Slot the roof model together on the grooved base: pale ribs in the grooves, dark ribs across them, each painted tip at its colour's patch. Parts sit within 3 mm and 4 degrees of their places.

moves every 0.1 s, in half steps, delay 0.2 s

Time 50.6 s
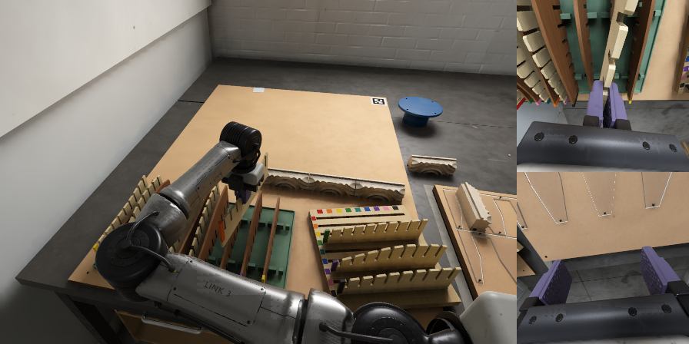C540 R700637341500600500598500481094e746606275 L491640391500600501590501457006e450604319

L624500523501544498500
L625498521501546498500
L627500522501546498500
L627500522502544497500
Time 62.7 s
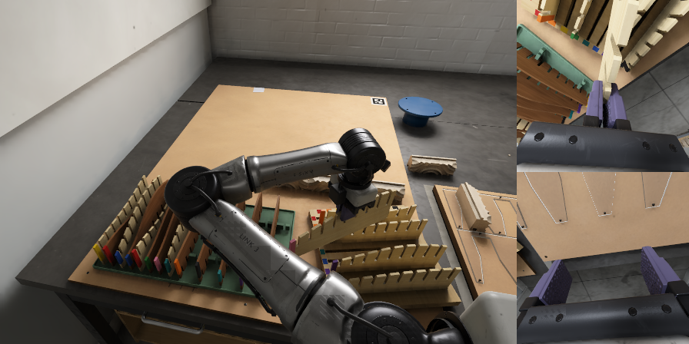C540 R700637341500600500598500481094e746606275 L553631367503600502538501408006e472600353

L612500469499534497500
L578500479499524497500
L542500488501512498500
L516500496
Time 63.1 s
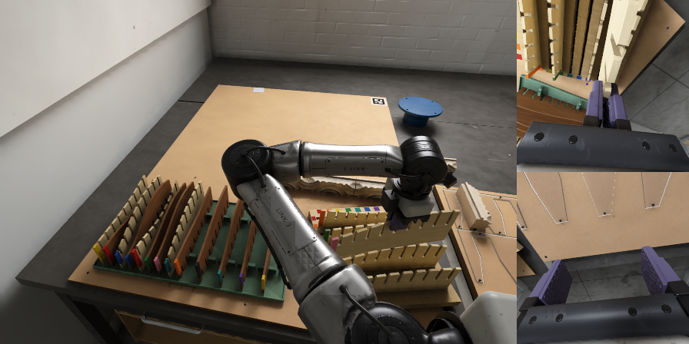C540 R700637341500600500598500481094e746606275 L579631360504600500512500401006e497597370

hold
hold
hold
L500534500
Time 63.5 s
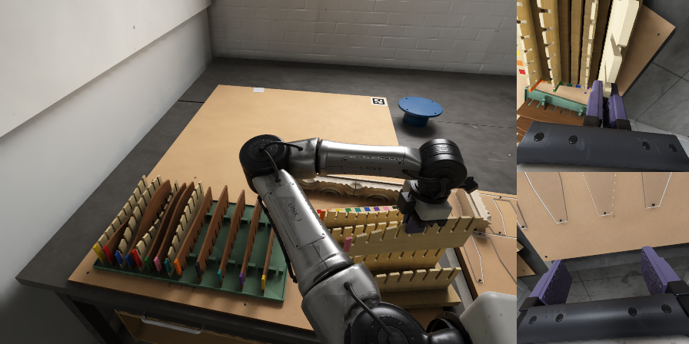C540 R700637341500600500598500481094e746606275 L584631358505600501506500400006e503597373

L500570500
L501594498
L501600498e498556499
L500590500e499548497
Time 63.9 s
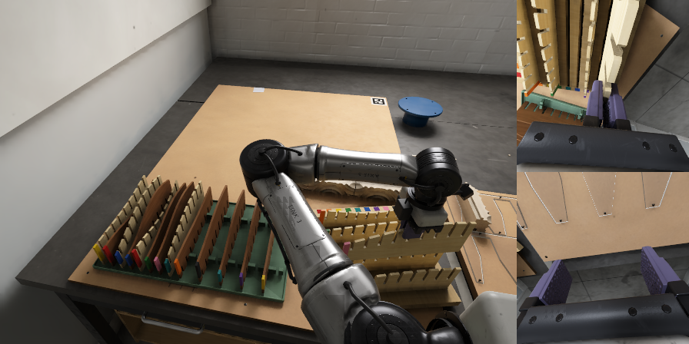C540 R700637341500600500598500481094e746606275 L584639358505600501506500400006e502602373

L500572500e499540497
L499546502
L497528501
L496514500499500497500
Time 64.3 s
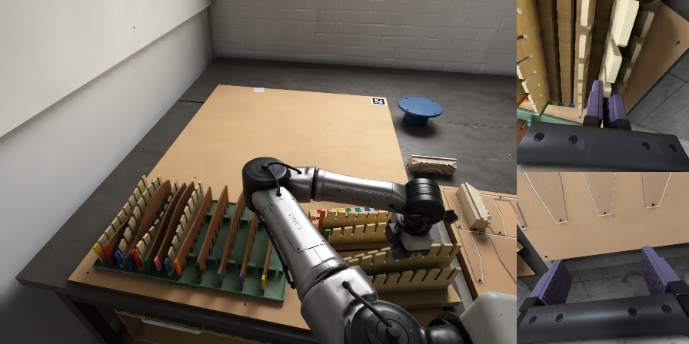C540 R700637341500600500598500481094e746606275 L584657358505600501506500400006e502612373

L494508499
L496506500500500500500
L497508501501500503500
L502512501500500507500
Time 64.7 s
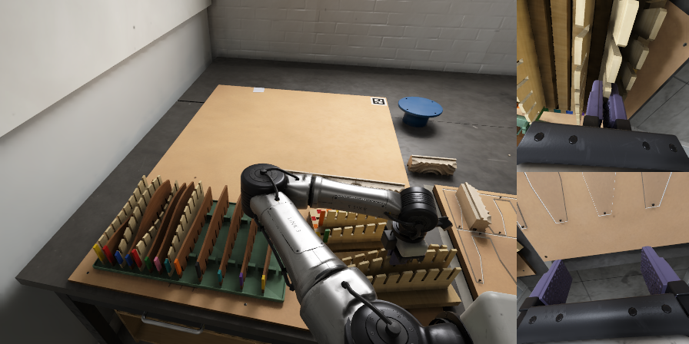C540 R700637341500600500598500481094e746606275 L584662358506600500506500400006e501615372

L503514502499500509500
L503516502500500507500
L504516500500500504500
L502510501
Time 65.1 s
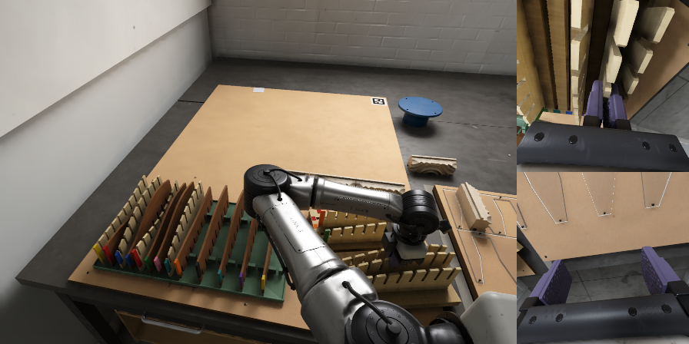C540 R700637341500600500598500480094e746606275 L584664358502600500506500400006e503616373

hold
L500500500
hold
L500500500500500500514
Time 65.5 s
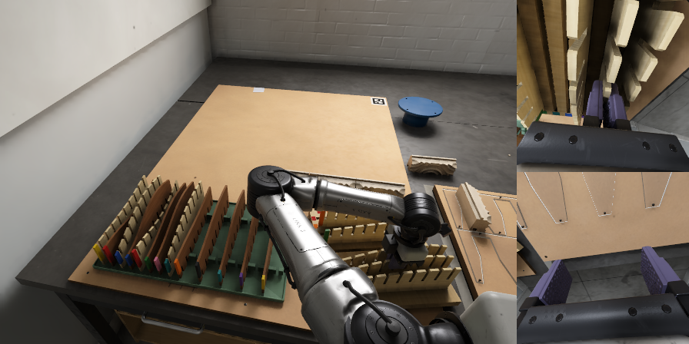C540 R700637341500600500598500481094e746606275 L584666358500600500506500400006e504617373

L500500500500500500509
hold
hold
hold
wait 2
